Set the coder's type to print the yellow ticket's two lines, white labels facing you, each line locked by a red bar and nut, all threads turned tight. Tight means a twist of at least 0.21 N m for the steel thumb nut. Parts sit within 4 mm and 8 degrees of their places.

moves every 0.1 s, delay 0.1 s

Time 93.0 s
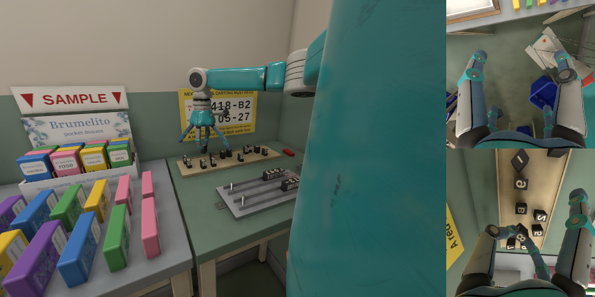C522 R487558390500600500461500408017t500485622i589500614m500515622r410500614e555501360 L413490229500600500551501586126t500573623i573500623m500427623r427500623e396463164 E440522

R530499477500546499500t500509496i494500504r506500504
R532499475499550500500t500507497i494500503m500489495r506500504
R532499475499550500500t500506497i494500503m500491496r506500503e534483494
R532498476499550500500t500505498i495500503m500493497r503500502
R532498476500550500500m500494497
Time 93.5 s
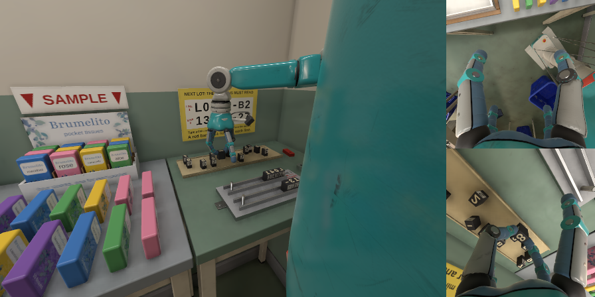C522 R503558377500600500404500471018t500485623i579500620m500516623r419500620e574493357 L413490229500600500551501586126t500573623i573500623m500427623r427500623e396463164 E440522

R532499475500550499500t500504498i501500500
R531499476499549500500i503500498m500495498r498500498
R527499479499543500500t500503498i504500497r496500497
R523499482499536500500t500504498i504500497
R521499484500532500500t500505498i503500499m500493497r499500499e505463493
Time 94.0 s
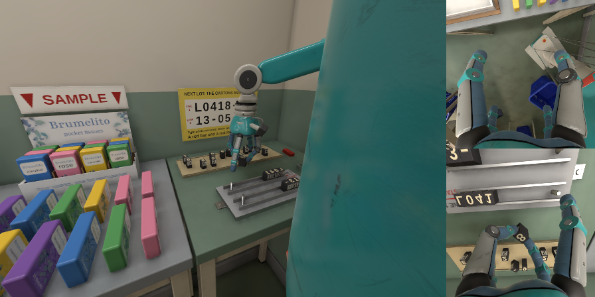C522 R519558365500600500416500554018t500484623i581500619m500516623r417500618e586477352 L413490229500600500551501586126t500573623i573500623m500427623r427500623e396463164 E440522

R519499485500530500500t500506498i500500501m500492496r502500501e507475492
R517499486499527500500i497500502m500491496r504500502e517503490
R517499488499524500500i498500501r504500502e523518488
R514498492500518500500t500505498m500493497
R509499495500511499500t500504498m500494497r501500501
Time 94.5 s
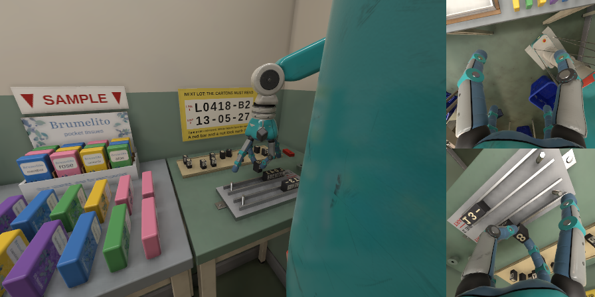C522 R528558358500600500453500588018t500485623i581500619m500516623r420500619e594476347 L413491229500600500551501586126t500573623i573500623m500427623r427500623e396463164 E440522

R503499498500505499500m500495498r498500499
Rt500503498i502500499m500496498r497500498
Ri503500498m500495498r496500498
Rt500504498m500494497
Ri509500493r492500494
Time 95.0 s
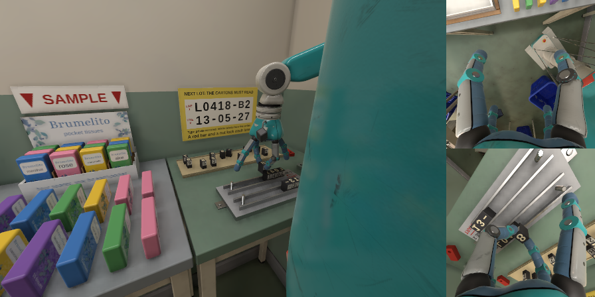C522 R529558357500600500459500591019t500484623i584500618m500516623r417500618e595476346 L413490229500600500551501586126t500573623i573500623m500427623r427500623e396463164 E440522

Ri511500491r488500491
Ri512500491m500494498r488500490
Ri509500493r491500492
hold
hold
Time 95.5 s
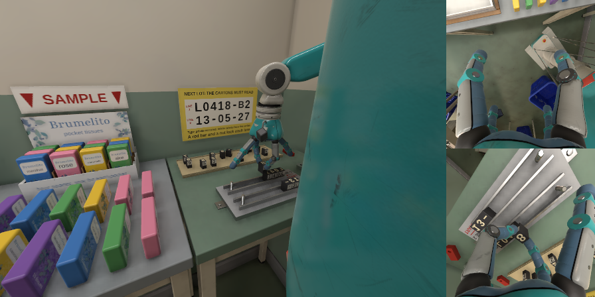C522 R529558357501600500459500591018t500484623i598500607m500516623r404500608e595476346 L413490229500600500551501586126t500573623i573500623m500427623r427500623e396463164 E440522

Ri501500499
Ri501500499
hold
hold
R501501499500501501500
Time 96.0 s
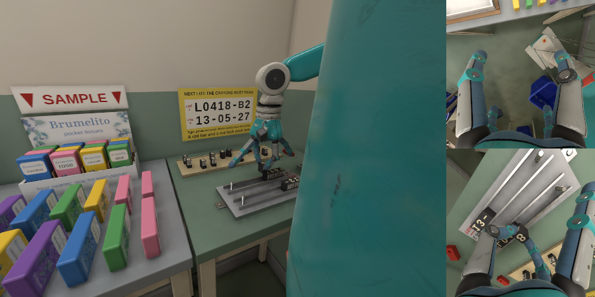C522 R529558357501600500459500591018t500484623i599500606m500516623r405500609e595476346 L413490229500600500551501586126t500573623i573500623m500427623r427500623e396463164 E440522

R501503498
R501507499500501500500
R500511500
R500513500
R500513500
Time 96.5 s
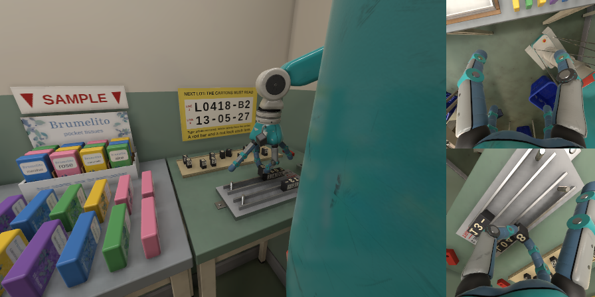C522 R529562356500600500460500592018t500484623i599500606m500516623r405500609e593477347 L413490229500600500551501586126t500573623i573500623m500427623r427500623e396463164 E440522

R502509500
R503505500
R502503500
R501501500
hold
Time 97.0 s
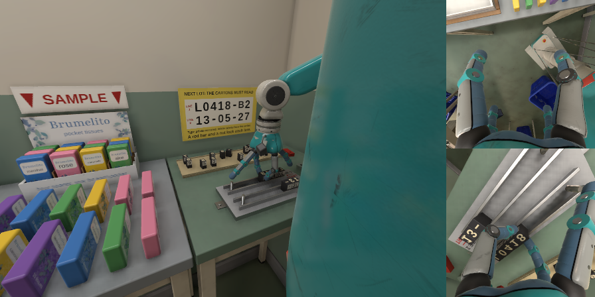C522 R530566357500600500460500592018t500484623i599500606m500516623r405500609e593478348 L413490229499600500551501586126t500573623i573500623m500427623r427500623e396463164 E440522

hold
Rt500502499m500497499r498500499
Rt500499500m500499500r499500500
Rt500498500m500502500r501500501
Rt500497500m500503500r502500501
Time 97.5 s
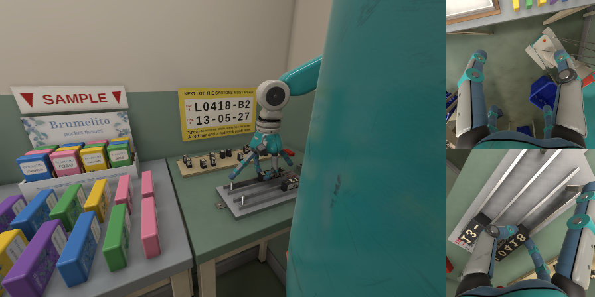C522 R530566357500600500460500592020t500483623i599500606m500516623r403500608e593478348 L413490229500600500551501586126t500573623i573500623m500427623r427500623e396463164 E440522

Rt500497500m500504500r501500500
hold
Rt500498500i499500501r499500500
Ri498500502r500500501
R500496500m500501500r500500501
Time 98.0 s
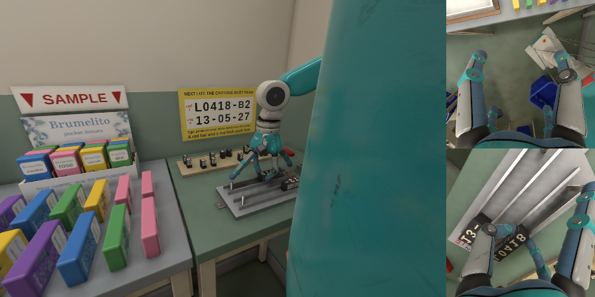C522 R530566357500600500460500592027t500480623i599500606m500520623r404500608e593478348 L413490229500600500551501586126t500573623i573500623m500427623r427500623e396463164 E440522

R500489500i498500502r499500500
R501486502
R502489507
R503494517500499500500
R504497528e497496502
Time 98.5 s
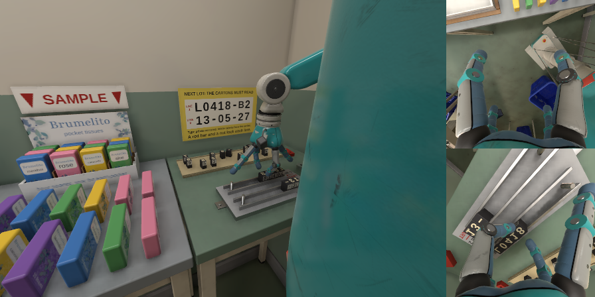C522 R530562359500600500460500592029t500479623i597500608m500521623r405500609e594476347 L413490229500600500551501586126t500573623i573500623m500427623r427500623e396463164 E440522

R504498539500498500500
R505499548500497500500
R506499553500497500500
R506499554501497500500
R506499554501497500500
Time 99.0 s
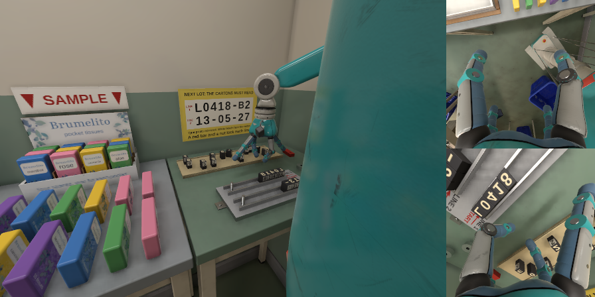C522 R533557379500600500456500590029t500479623i597500608m500521623r405500610e591472348 L414485228499600500551501586126t500573623i573500623m500427623r427500623e397458163 E440522

R506499554501497500500
R506499550500497500500
R505499543500498500500
R504499532501499500500
R503499521501499500500
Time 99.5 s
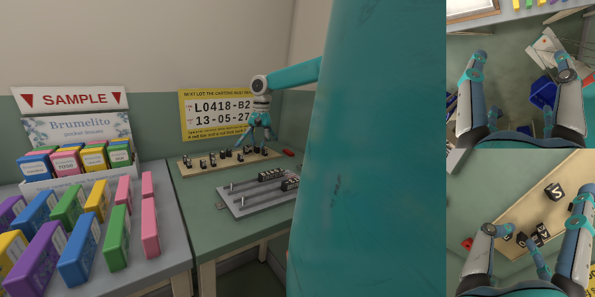C522 R535562410500600499452500588029t500479623i597500608m500521623r405500610e579493355 L413491229499600500551501586126t500573623i573500623m500427623r427500623e396463164 E440522

R502499511
R501499504
hold
hold
Rm500499500r499500499
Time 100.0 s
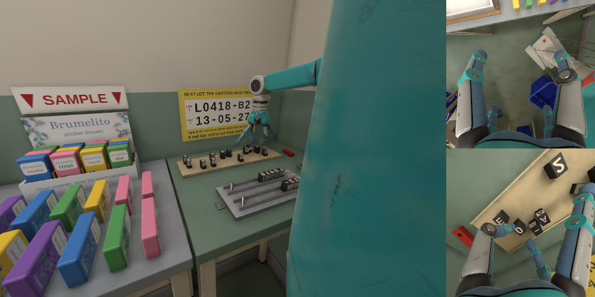C522 R537557413500600500451500587029t500479623i597500608m500521623r405500610e577489355 L414485228500600500551501586126t500573623i573500623m500427623r427500623e397458163 E440522

Rt500504499i499500501m500493498
Rt500499500m500499500
Rt500505498m500493497r499500499
Rt500499501m500502501r498500498
Ri500500499
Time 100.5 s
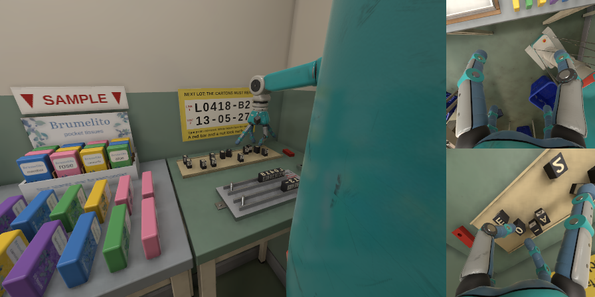C522 R537557413500600500451500587021t500482622i596500609m500516622r406500610e577489355 L414485228500600500551501586126t500573623i573500623m500427623r427500623e397458163 E440522

hold
Ri501500499
Ri503500497
Ri503500497
Ri503500497
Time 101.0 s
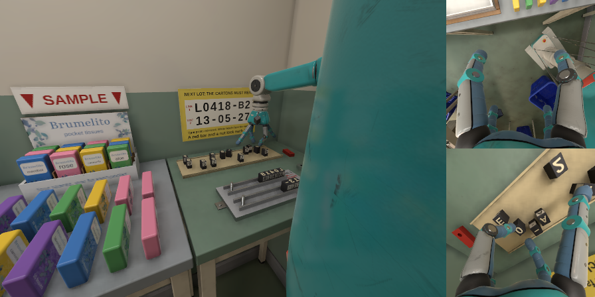C522 R537557413500600500451500587026t500480623i594500610m500519623r406500610e577489355 L414485228500600500551501586126t500573623i573500623m500427623r427500623e397458163 E440522

Ri502500498
hold
hold
R500501500i502500498
R500504499
